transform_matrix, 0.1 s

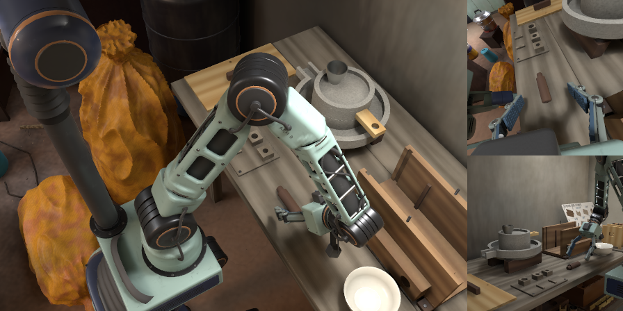R 357 -36 59, 4 67 -74, 100 -8 -2, 106. Base. Camera -54 -475 1070, 27 52 -81, 87 -49 -2
matrix: 0.067 0.997 0.038 0.357 0.741 -0.075 0.667 -0.036 0.668 -0.016 -0.744 0.059; gripper: 0.106
base: 0.000 0.000 0.000

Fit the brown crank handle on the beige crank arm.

matrix: 0.015 1.000 -0.008 0.357 0.710 -0.005 0.704 -0.038 0.704 -0.017 -0.710 0.056
